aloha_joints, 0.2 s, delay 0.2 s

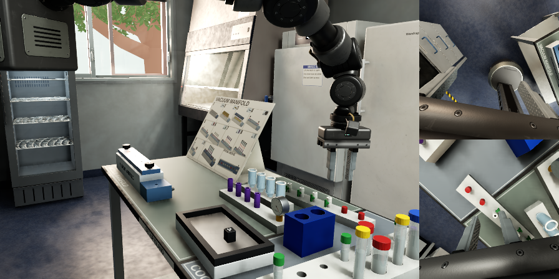R joints 78 77 -117 57 -56 18 58, 340 -755 116, 0 1 -100, -32 95 1, 35. L joints -34 145 30 104 -60 37 145, 503 384 452, 0 0 -100, 0 -100 0, 110. Torso joints 865. Base. Camera -502 -669 362, 94 28 -20, 29 -96 0
[-0.597, 2.528, 0.517, 1.807, -1.040, 0.641, 2.523, 1.00, 1.369, 1.348, -2.034, 1.001, -0.972, 0.308, 1.006, 0.31, 0.865, 0.000, 0.000, 0.000]

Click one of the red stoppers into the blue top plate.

[-0.596, 2.527, 0.516, 1.808, -1.041, 0.641, 2.523, 1.00, 1.146, 1.240, -2.036, 0.814, -0.782, 0.435, 1.041, 0.27, 0.865, 0.000, 0.000, 0.000]
